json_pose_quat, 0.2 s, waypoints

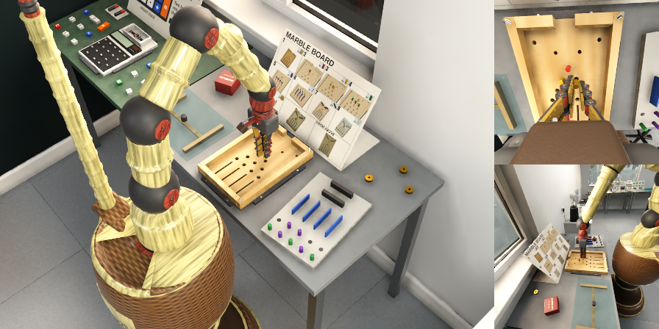R 475 55 64, 0 -1 -100, -7 -100 1, 9. Camera -386 -840 1499, 42 48 -77, 71 -70 -5
{"arm": {"position": [0.475, 0.055, 0.064], "rotation": [0.003, 0.999, -0.034, 0.000], "gripper": 0.009}}

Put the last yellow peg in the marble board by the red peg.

{"arm": {"position": [0.476, 0.055, 0.054], "rotation": [0.000, 0.999, -0.034, 0.002], "gripper": 0.000}}
